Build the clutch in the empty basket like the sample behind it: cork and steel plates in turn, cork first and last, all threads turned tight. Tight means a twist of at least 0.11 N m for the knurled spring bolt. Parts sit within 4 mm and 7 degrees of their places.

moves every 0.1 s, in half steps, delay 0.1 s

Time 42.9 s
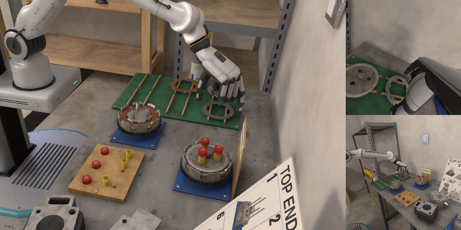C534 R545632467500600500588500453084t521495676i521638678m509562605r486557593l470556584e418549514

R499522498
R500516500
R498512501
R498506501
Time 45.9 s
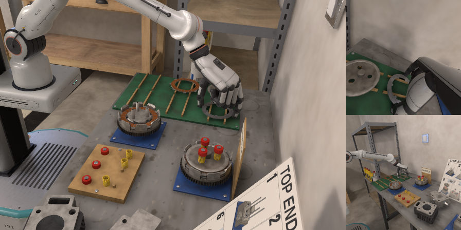C534 R545637467501600500588499453070t521502676i521624678m509562603r486557592l470556583e419550513

Rt501515501i501488500m500500496r500500496l501501497
Rm500500496r500500496l500501497
Rm500500496r499501496l500500497
Rm500500496r499501496l500501497
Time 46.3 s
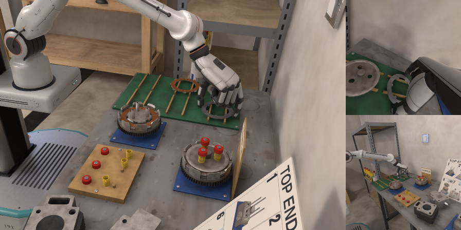C534 R545637467500600500588499453069t521502676i521623678m509562597r486557586l470557578e419550513

Rm500500496r500501496l500501497
R498504501m500500496r500501497l500501497
R498502501
Rm500501497r499502498l500501498
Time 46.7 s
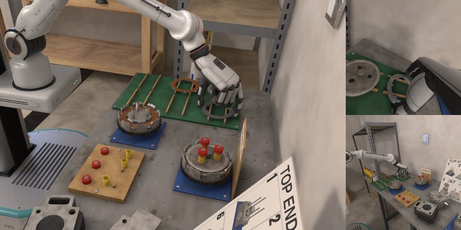C534 R545637467500600500588500453069t521502676i521623678m509562592r486558582l469558574e419550513

R498500501
R498498501
R498494501m500501500r500502499
R498488501
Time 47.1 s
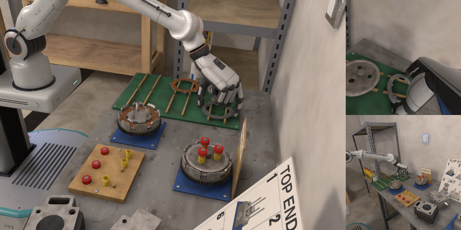C534 R545637467500600500588500453069t521503677i521623678m509563589r486560580l469559572e419550513

R496480500
R483474493500492500500
R467468486500484500500
R445464475502476499500
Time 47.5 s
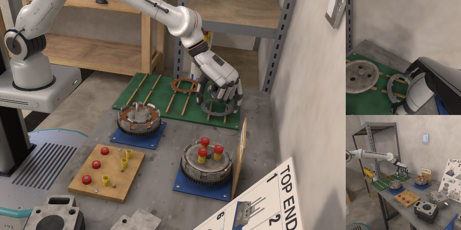C534 R543633466500600499590499456069t521503677i521623678m509564589r486561579l469559572e417549513

R430458468502470499500
R421460463500464500500
R419460464500462500500
R416460464501462502500
